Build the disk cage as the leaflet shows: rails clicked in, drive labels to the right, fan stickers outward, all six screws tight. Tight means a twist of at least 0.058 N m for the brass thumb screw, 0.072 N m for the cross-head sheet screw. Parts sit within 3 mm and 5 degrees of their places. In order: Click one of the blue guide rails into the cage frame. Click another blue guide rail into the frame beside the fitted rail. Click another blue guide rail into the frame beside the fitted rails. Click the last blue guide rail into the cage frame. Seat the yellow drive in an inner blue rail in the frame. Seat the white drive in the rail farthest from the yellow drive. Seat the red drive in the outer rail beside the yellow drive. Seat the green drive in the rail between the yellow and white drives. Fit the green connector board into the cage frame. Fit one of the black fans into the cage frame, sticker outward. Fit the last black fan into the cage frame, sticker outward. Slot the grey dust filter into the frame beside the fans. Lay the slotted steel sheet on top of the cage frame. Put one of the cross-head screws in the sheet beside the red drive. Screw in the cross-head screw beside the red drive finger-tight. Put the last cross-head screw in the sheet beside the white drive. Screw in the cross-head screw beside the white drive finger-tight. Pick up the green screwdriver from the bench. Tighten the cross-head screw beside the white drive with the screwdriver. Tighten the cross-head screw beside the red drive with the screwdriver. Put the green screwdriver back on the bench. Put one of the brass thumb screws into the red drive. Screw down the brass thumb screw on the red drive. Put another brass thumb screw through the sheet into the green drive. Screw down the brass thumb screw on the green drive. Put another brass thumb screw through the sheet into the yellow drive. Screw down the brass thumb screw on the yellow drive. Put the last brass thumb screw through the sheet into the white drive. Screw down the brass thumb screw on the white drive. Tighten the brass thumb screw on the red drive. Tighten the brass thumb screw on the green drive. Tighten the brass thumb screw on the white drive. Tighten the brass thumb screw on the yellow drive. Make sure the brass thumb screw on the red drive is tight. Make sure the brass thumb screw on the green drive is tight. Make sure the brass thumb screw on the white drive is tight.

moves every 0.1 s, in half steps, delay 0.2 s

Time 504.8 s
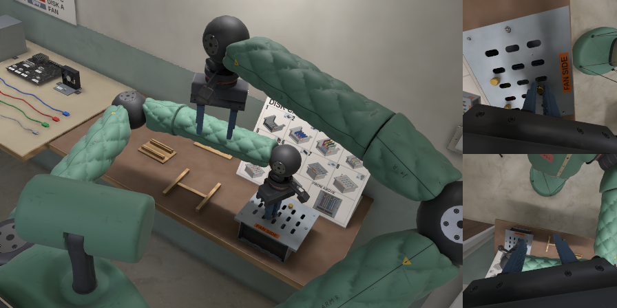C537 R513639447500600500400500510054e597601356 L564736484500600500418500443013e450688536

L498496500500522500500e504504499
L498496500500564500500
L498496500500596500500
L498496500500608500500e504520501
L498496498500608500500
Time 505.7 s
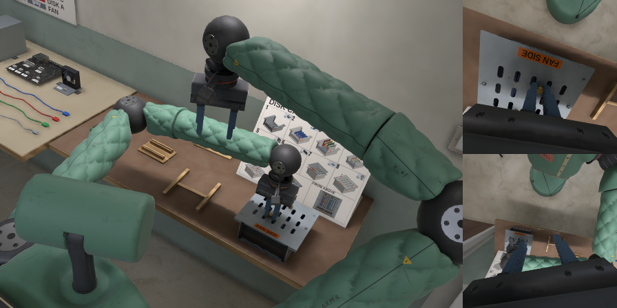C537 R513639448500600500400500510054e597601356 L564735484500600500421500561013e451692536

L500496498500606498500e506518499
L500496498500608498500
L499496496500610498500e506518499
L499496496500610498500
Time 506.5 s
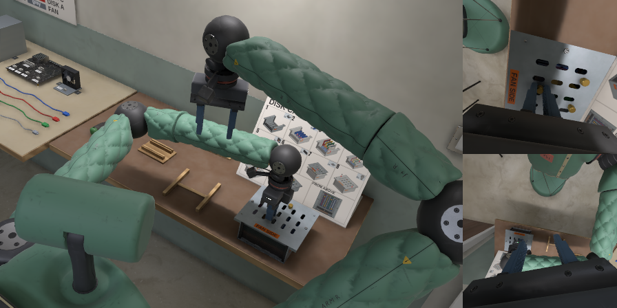C537 R513639447500600500400500510054e597601356 L565736484500600500568500573013e452697536

L497496496500606500500
L495496497500608498500e502514500
L495496497500610498500
L495496497500610500500
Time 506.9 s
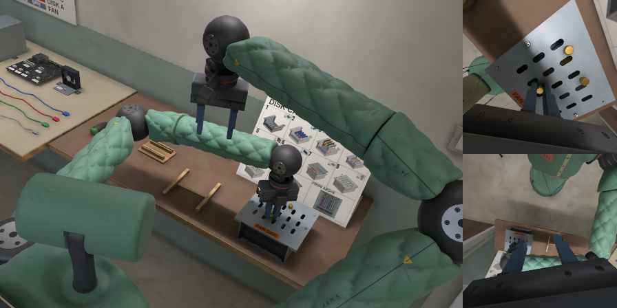C537 R513639447500600500400500510054e597601356 L565736484500600500600500500013e452699536

L495496497500610500500e502508500
L495496497500606500500
L495496497500606500500
L496496499500610500500
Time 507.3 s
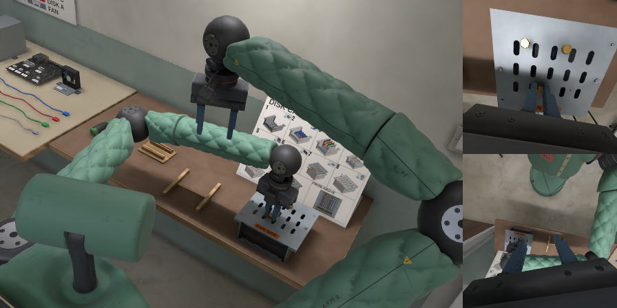C537 R513639447500600500400500510054e597601356 L565736484500600500567500426013e452701536

L496496499500608500500e502514500
L496496499500588500500
L496496499500542500500
hold
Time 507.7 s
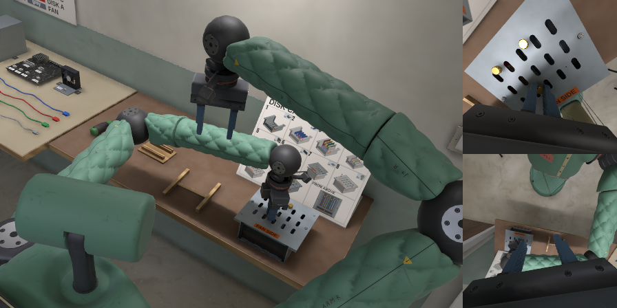C537 R513639447500600500400500510054e597601356 L564736484500600500497500400013e452703536

hold
L496496499500500500510
L496496499500500500507
hold
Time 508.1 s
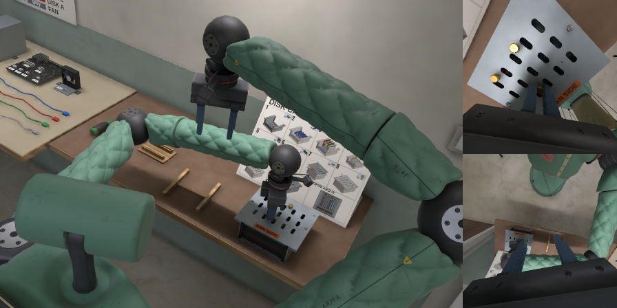C537 R513639447500600500400500510054e597601356 L564736484500600500490500400016e452703536

hold
L500498498500494500500
L500498498500458500500
L498496498500414500500e500498500
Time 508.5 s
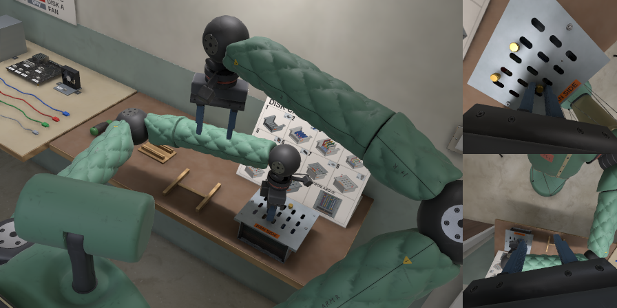C537 R513639447500600500400500510054e597601356 L564735484500600500492500400020e452703536

L498496498500394500500
L498496498500392500500e500496500
L498498498500394500500
L498498498500394500500
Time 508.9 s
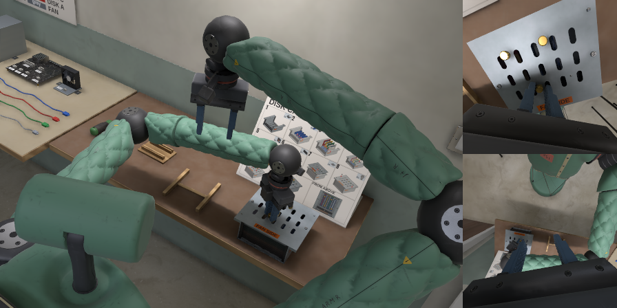C537 R513639447500600500400500510054e597601356 L564735484500600500562500421020e452701536

L498498498500390500500e500498500
L498496498500392500500
L498496498500390500500e500496500
L500496498500392500500
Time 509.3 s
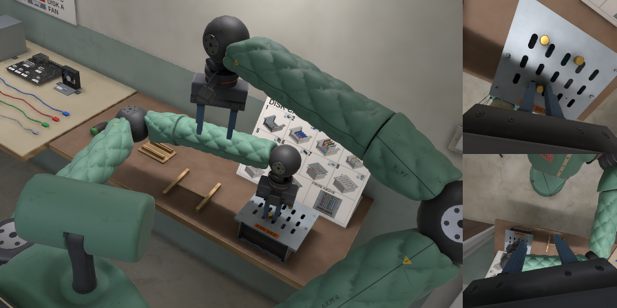C537 R513639447500600500400500510054e597601356 L564735484500600500600500493020e452700536

L500496500500392500500e500496500
L500498500500390500500
L498498500500392500500e498492500
L498498500500392500500
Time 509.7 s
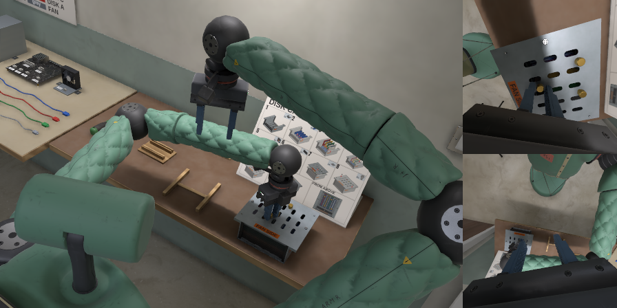C537 R513639447500600500400500510054e597601356 L565735484500600500572500569020e452698536

L498496500500392500500
L498496500500390500500e500498500
L498496500500390498500
L498498498500392498500e498494500
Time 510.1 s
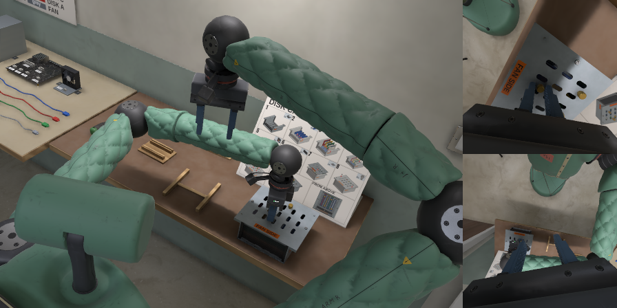C537 R513639447500600500400500510054e597601356 L565735484500600500497500600020e452695536

L496498499500390500500
L496496501500392500500
L498496500500392500500e496490501
L498496500500390500500
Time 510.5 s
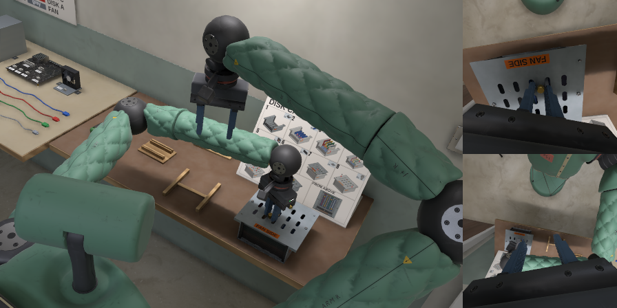C537 R513639447500600500400500510054e597601356 L565736484500600500425500566020e451693536

L496496501500392500500
L496498499500392498500e496494501
L496498499500392498500
L498496498500424500500
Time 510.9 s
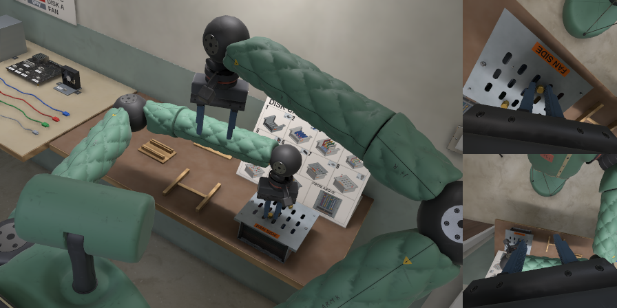C537 R513639447500600500400500510054e597601356 L565736484500600500401500488020e450689536

L498496498500468500500
hold
hold
L498498500500502500494
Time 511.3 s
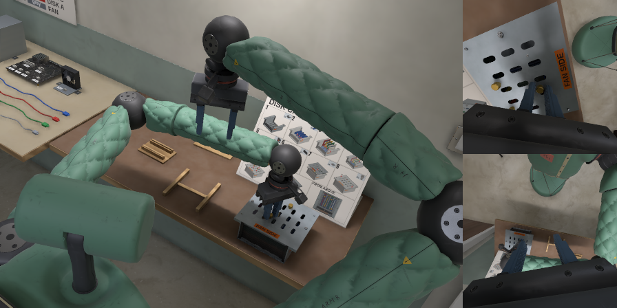C537 R513639447500600500400500510054e597601356 L564735484500600500411500455020e450688536

hold
L498498498500500500495
hold
L498498498500502500496
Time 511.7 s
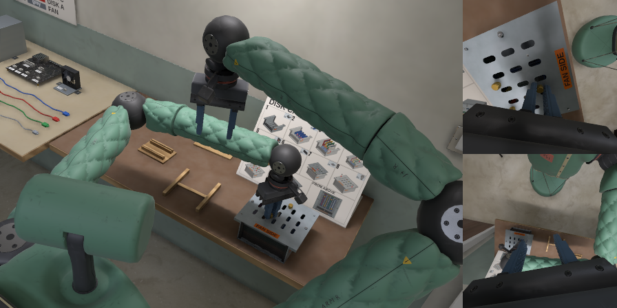C537 R513639447500600500400500510054e597601356 L564735485500600500411500455013e450688536

L498498498500534500504
L498498498500576500500e500514502
L500498500500602500500
L500498500500608500500
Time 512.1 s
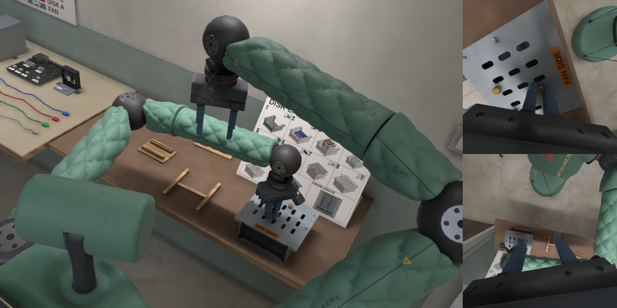C537 R513639447500600500400500510054e597601356 L564735484500600500402500482013e450689536

L500498498500606500500e504522501
L498498498500606500500
L498498498500610500500e502520502
L500498498500608500500
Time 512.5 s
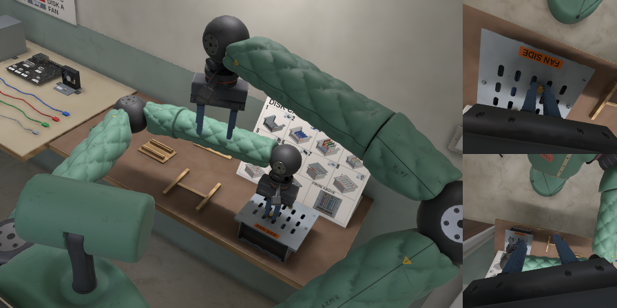C537 R513639447500600500400500510054e597601356 L565735484500600500420500561013e451692536

L499498496500610500500
L497498496500606500500e504514499
L497498496498610500500
L498498498498610500500
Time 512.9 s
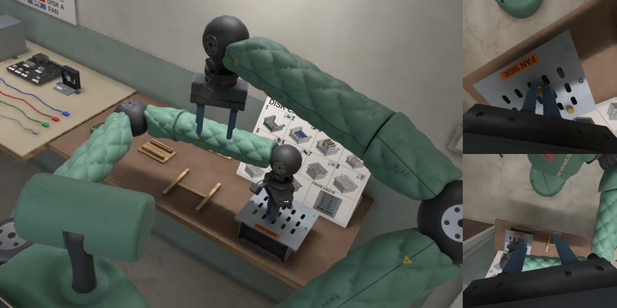C537 R513639448500600500400500510054e597601356 L565735484500600500490500600013e452695536

L498498498500606498500e504516499
L497498496500606498500
L497498496500608500500
L497498496500610500500e506514499
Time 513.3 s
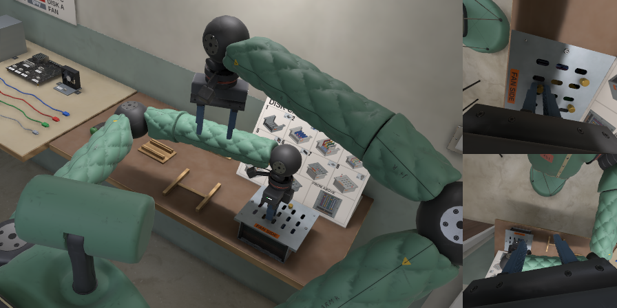C537 R513639447500600500400500510054e597601356 L565735484500600500567500575013e452697536

L497498496500606500500
L496498499500608500500
L496498499500610500500e504518499
L496498499500608500500
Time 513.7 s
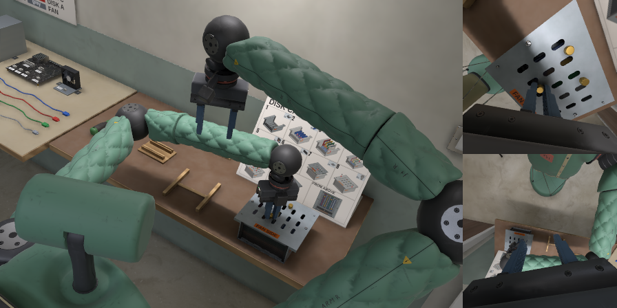C537 R513639447500600500400500510054e597601356 L565735484499600500599501510013e452699536

L496498499500608500500e502510500
L496498499500608500500
L496498499500608500500
L496498499500610500500
